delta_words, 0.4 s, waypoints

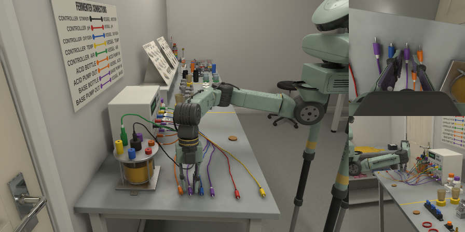R 31 507 637, 0 99 -12, -100 0 -4, 24. Base. Camera 528, -1 37 93, 100 4 0

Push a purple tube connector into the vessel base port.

R down 2 close 24 B500500500
